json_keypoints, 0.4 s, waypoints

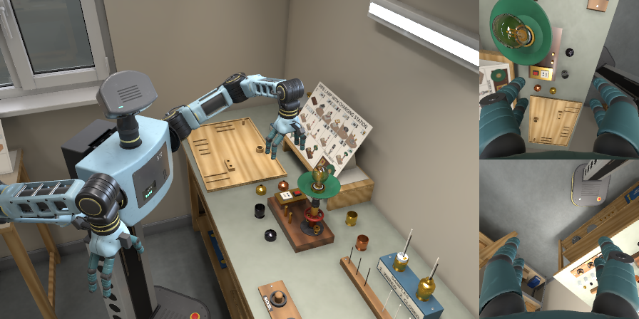R 271 -389 423, 0 0 -100, 0 100 0, 112, tips 19 -66 131, 19 66 131, -19 66 131, -19 -66 131. L 478 271 383, 0 0 -100, -66 -75 0, 99, tips 19 58 131, 19 -58 131, -19 -58 131, -19 58 131. Base. Camera 754 -841 1175, -30 75 -59, 93 37 0
{"right": {"points": [271.6, -389.6, 543.4, 271.4, -455.2, 423.3, 271.3, -323.5, 423.6], "thumb": [18.6, -65.9, 131.2], "index": [18.6, 65.7, 131.2], "middle": [-18.6, 65.7, 131.2], "ring": [-18.6, -65.7, 131.2]}, "left": {"points": [477.3, 270.6, 502.7, 438.6, 225.8, 382.5, 517.1, 315.5, 382.9], "thumb": [19.0, 57.7, 130.8], "index": [18.6, -57.7, 131.1], "middle": [-18.6, -58.3, 131.2], "ring": [-18.6, 58.1, 131.2]}, "base": [0.0, 0.0, 0.000]}

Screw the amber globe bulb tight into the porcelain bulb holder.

{"right": {"points": [271.3, -389.4, 543.6, 271.2, -455.0, 423.5, 271.1, -323.3, 423.7]}, "left": {"points": [476.4, 270.4, 502.4, 436.9, 225.3, 382.5, 515.5, 315.2, 382.2], "thumb": [19.0, 57.9, 130.7], "index": [18.6, -58.0, 131.0], "middle": [-18.6, -58.0, 131.5], "ring": [-18.6, 57.9, 130.7]}, "base": [0.0, -0.1, 0.000]}
